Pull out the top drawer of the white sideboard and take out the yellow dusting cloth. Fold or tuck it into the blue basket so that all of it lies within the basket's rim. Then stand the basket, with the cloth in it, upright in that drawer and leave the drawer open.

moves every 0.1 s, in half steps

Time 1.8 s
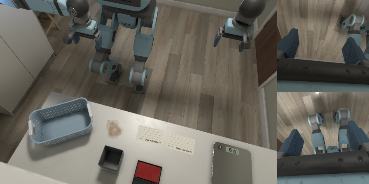C559 R450648399500600500404500526094e358614438 L599638391500600500404500527094e643576480

hold
L499502498
L500508494499500503500
L502520487494500508500
L502534476492498513500
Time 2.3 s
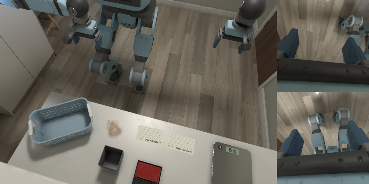C559 R450648399500600500404500526094e358614438 L599639390499600499404499527094e644578479

L500548468489498516500
L499562460486498520500
L499574452482496523500
L496584444479496524500
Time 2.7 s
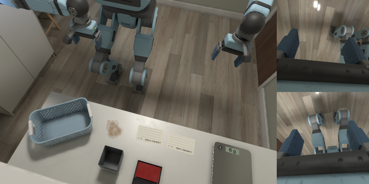C559 R450648400500600500404500526094e358614438 L599654381483598487404486525094e647587476

L495596441477496525500
L490606440475496525500e509572471
L486612439472494524500e506576466
L480618439469494521500e503578465
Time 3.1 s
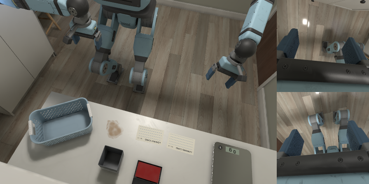C559 R450648399500600500404500526094e358614438 L597677367465589469407473526094e648603469

L475622445466494518500e497578461
L470624449465494516500
L466624457466494512500
L460618463467494507500e481574449
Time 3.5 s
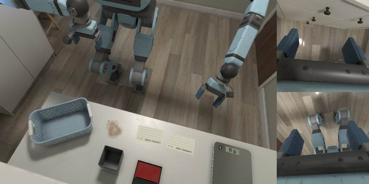C559 R450648399500600500404500526094e358614438 L592701357458575449410469529094e646620459

L456612470466496505500e474570448
L451602474463500502500e469566447
L453596486466500499500e465562446
L453580491467502496500e464554449
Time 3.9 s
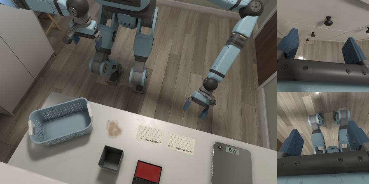C559 R450648399500600500404500526094e358614438 L580727351456556430410476537094e640635448

L454568495466502494500e462546451
L455556498469504496500e461542454
L458544501472506497500e463536458
L463534504473506496500e464532462
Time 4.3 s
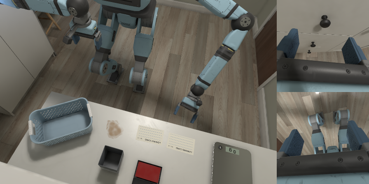C559 R450648399500600500404500526094e358614438 L570740350455539420411488544094e631645437

L468526505477504495500e468526467
L472518505482504496500e474518473
L478512503484504497500e478514480
L484508503489504498500e485510486
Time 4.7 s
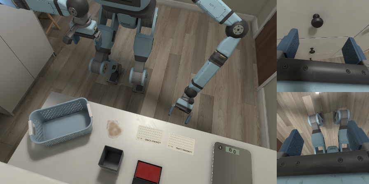C559 R450648399500600500404500526094e358614438 L564744351453528416412498548094e625649431

L492506503e491506492
L496502501498500501500
hold
L500500500
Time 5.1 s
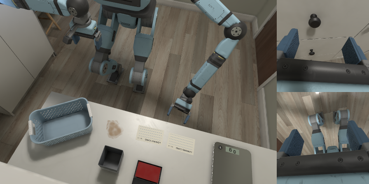C559 R450648399500600500404500526094e358614438 L563745351453526416413500549094e624650430

hold
R498500501 L499500498500500500464
R482500510 L495508480
R463500523 L489516461
R453500529 L485518450
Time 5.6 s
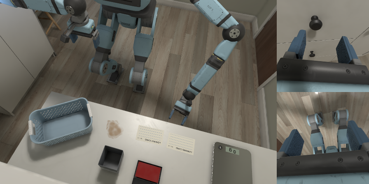C559 R446648402500600500404500526094e354614441 L562746347453526416413500549058e621652428

R449500530 L485518448
R449500530 L488516453e465516472
R448500532 L490512459
R448500532 L490506465
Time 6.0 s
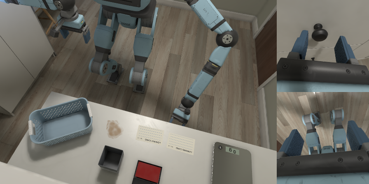C559 R434648409500600500404500526094e343615448 L559750336453525416413500549058e614656422

R448500532 L491506473500500500460
R450500532 L495504485500500500460
R451500529 L499502496500500500460
R458500525 L498500513500500500464
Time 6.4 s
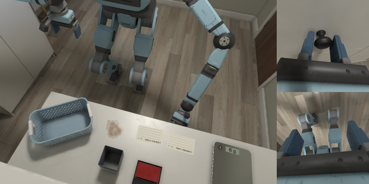C559 R423648416500600500404500526094e333615458 L558751332453525416413500549036e611658421

R468500519 L501500527
R485500511 L508500550
R496498506 L514500571
L517500583e540480531
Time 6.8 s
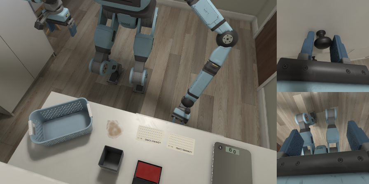C559 R419648418500600500404500526094e329616462 L561751341453526415412500548036e617656425

L517500583e534482526
L517500581
L517500583
L519502587
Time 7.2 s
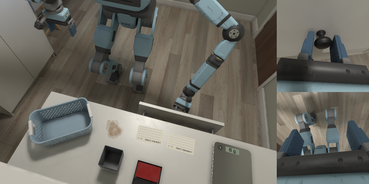C559 R418648418500600500404500526094e329616462 L565751358454525415412500548036e625653432

L519502587
L518502585e526482527
L517502583e523482524
L518502585e524484526
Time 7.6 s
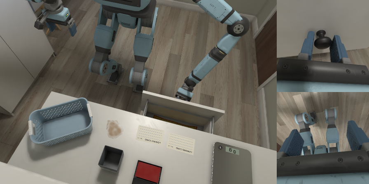C559 R418648418500600500404500526094e329616462 L570751376454525415412501548036e630650439

L519502587
L519502587
L519502582
L517502575
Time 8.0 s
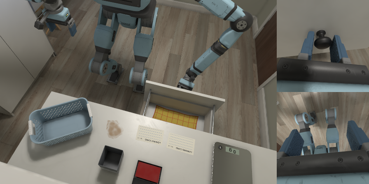C559 R418648418500600500404500526094e329616462 L575751393454525415412501548036e635647445

L514502565
L510502547
L505502532
L501502516
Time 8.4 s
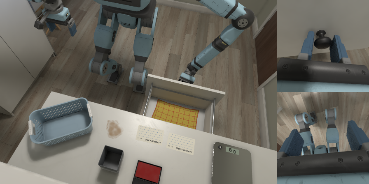C559 R418648418500600500404500526094e329616462 L578750403454525415412501548036e637647448

L499502509
hold
L497502505
L500500500500500500500
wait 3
L500500500500500500526
hold
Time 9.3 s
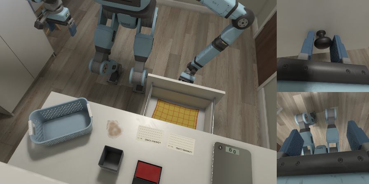C559 R418648418500600500404500526094e329616462 L578750404454525415412501548040e637646448

hold
hold
hold
L502482512502502499500
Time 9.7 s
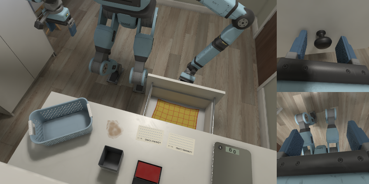C559 R418648418500600500404500526094e329616462 L578750404454525415412500548062e637646448

L505456528502504499500
L507428533
L506408532
L505396520
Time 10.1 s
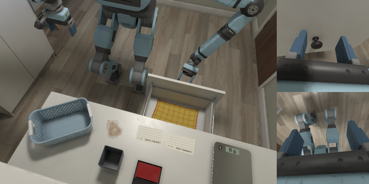C559 R418648418500600500404500526094e329616462 L579736411453526416413500549062e644633456

L503392508
L501390502
L501390502501500502500
L502392499
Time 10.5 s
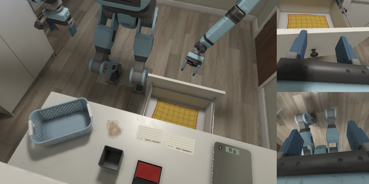C559 R418648418500600500404500526094e329616462 L579708412453527416413500549062e649613469

L502398499e508424573
L500418500
R500500500 L500444500
L500474500
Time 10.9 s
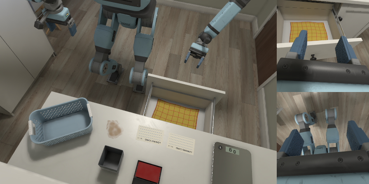C559 R418648418500600500404500526094e329616462 L580693412453526416413500549062e650600482

L500492500
hold
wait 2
L497500499
L492504496503504501500
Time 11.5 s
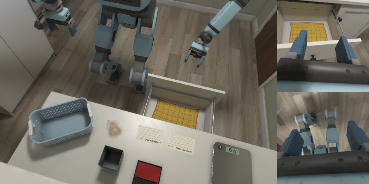C559 R418648418500600500404500526094e329616462 L579692412453526416413500549062e650599483

L483510493506508504500
L471516489510510505500
L461520484516514505500
L451522481522518507500e502528482
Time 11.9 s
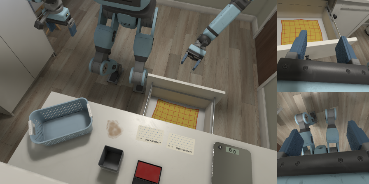C559 R418648418500600500404500526094e329616462 L573696409445531422417493556062e650602479

L444524479523518507500e500536475
L437526477527520504500e496540463
L435530476530522502500e497538459
L434528474533522497500e493542456
